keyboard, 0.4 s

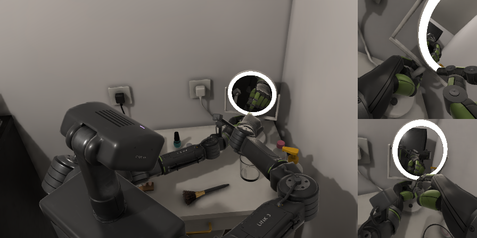R 170 877 989, -14 85 51, 65 -31 70, 0, tips 33 78 94, 29 110 121, 5 40 64, -10 37 58, -22 37 55. L 231 928 1075, 98 15 15, 15 0 -99, 0, tips 23 -54 115, 26 -65 123, 5 -35 85, -10 -40 66, -21 -39 60. Camera 1774, -4 63 77, 100 7 0

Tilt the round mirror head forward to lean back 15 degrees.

R> d12 r48 s23 k1 L> a1 r1 w1 thumb -1 24 16 index 5 -19 6 middle -1 0 -3
